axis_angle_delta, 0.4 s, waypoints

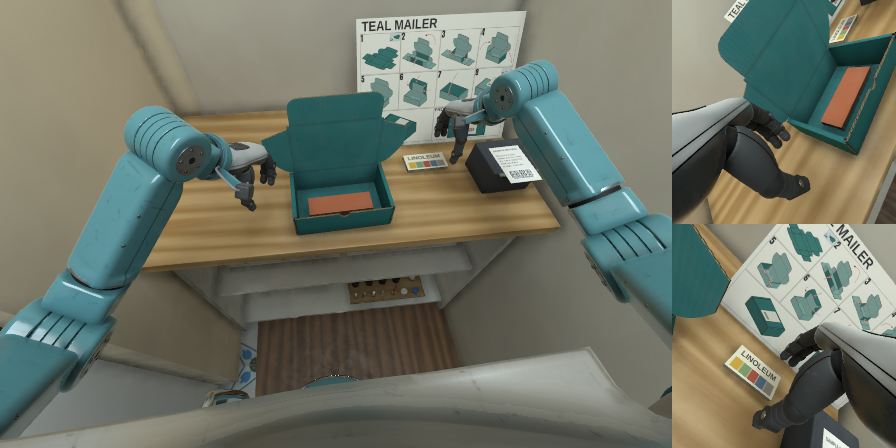R 598 -334 950, 0 1 -100, 100 0 0, 75, tips 15 1 125, 21 91 126, 4 92 125. L 494 87 974, 0 0 -100, -89 45 0, 52, tips 15 -13 125, 21 -80 125, 4 -80 125. Base. Head -8 57. Camera 123 -10 1395, 55 -8 -83, -14 -99 0

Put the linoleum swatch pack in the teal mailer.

right position: 4.5 0.9 -6.1; rotation: -0.59 -0.80 -0.09 0.5; gripper: 7.5; thumb: 0.0 0.0 0.0; index: 0.0 0.0 0.0; middle: 0.0 0.1 0.0
left position: 0.0 0.0 0.0; rotation: -0.83 0.42 -0.36 0.1; gripper: 5.2; thumb: 0.0 0.0 0.0; index: 0.0 0.0 0.0; middle: 0.0 0.0 0.0
base: 0.0 0.0 0.0
head: 0.2 0.0
